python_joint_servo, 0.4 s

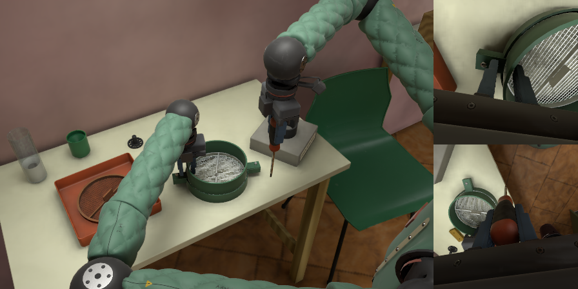R joints 112 33 -82 126 116 -95 -138, 508 -11 286, 0 0 -100, -80 60 0, 28. L joints 91 33 -91 104 91 -90 26, 754 45 55, 0 0 -100, -70 -71 0, 24. Torso joints 512. Camera 190 665 940, 43 -59 -68, -81 -59 -1
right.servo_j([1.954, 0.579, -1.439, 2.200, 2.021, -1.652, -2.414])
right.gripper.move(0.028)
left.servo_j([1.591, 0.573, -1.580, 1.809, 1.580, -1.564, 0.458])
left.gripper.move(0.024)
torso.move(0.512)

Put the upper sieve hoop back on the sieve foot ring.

right.servo_j([1.954, 0.579, -1.439, 2.199, 2.022, -1.653, -2.415])
right.gripper.move(0.000)
left.servo_j([1.602, 0.573, -1.569, 1.807, 1.594, -1.579, 0.453])
